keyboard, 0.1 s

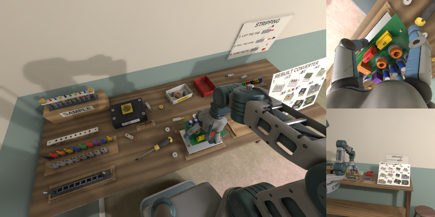R 199 576 241, 0 100 0, -31 0 95, 114, tips 0 -56 160, 98 0 156, 0 77 161, -98 0 155. Base. Head 70 58. Camera 696, 0 85 53, 100 0 0

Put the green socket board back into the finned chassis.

> d1 f4 s2 x15
